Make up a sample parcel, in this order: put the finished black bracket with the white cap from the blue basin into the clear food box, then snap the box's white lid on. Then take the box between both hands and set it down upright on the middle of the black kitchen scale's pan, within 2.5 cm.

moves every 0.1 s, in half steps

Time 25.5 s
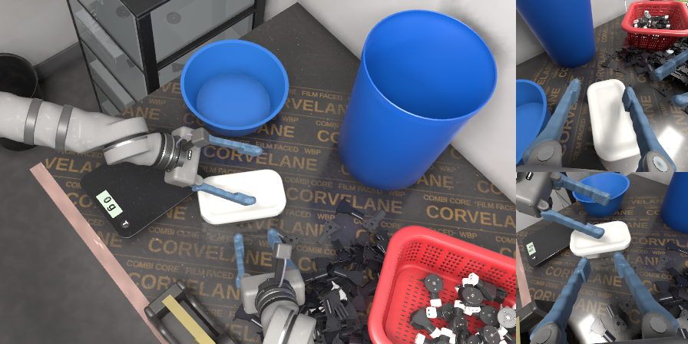C563 R518758346485557580598500519045e540733212 L518755374587549500486523404079e381699373

R485516542 L493496525519524502460e566338539
R491510524 L492496532517516501462e577344525
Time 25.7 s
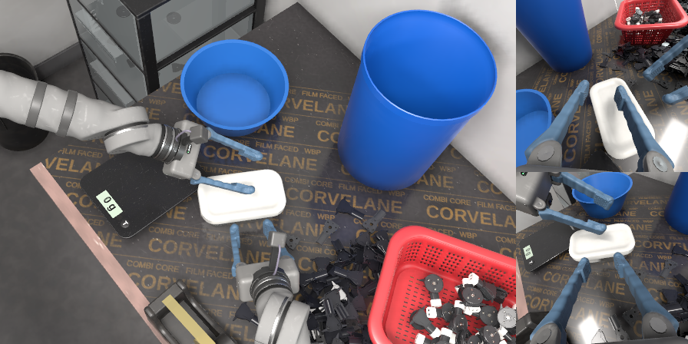C563 R517760350485557580598500519045e538735216 L518755375587549496480528406050e386687377

R492506518 L488498534516514503500e581356511
R494506513 L488498536518520504500e584374499
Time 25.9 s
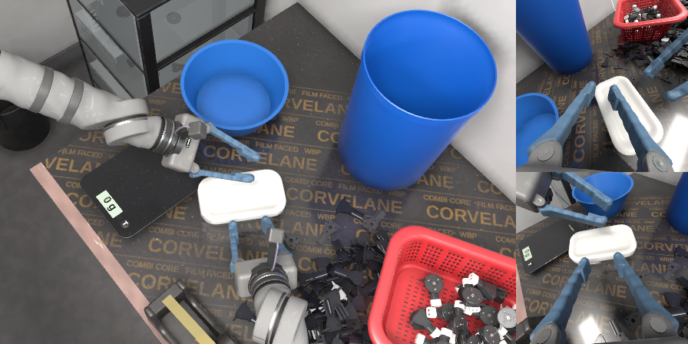C563 R516761352485557580598500519045e537735218 L518754378587549494476532409025e392674378

L487496538522528504500
L485498537526534505500
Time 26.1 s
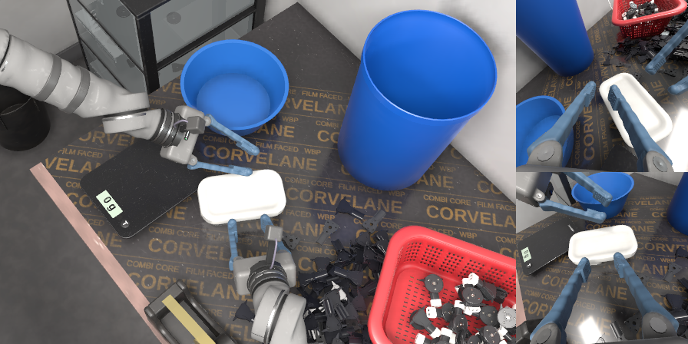C563 R516761353485557580598500519045e537735218 L517754381587549492471537412025e399666378

L485500537528538506500e552456489
R500500500 L488498536529538505500e535480492
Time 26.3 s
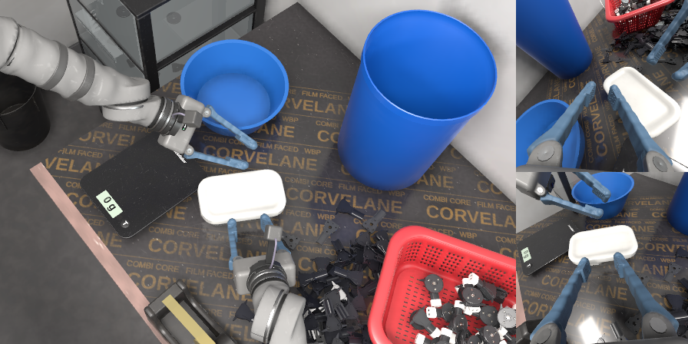C563 R516761353485557580598500518045e537735218 L516754384585551488462544419025e404661377

L488500536529538505500e524498496
L489514528527536504500e520516496
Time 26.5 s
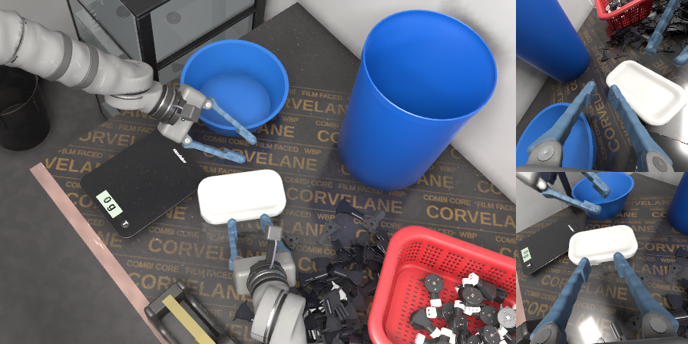C563 R516761353485557580598500518045e537735218 L515753388582553481451551430025e406660376

L493534521524532505500e519534498
L495538511516524503500
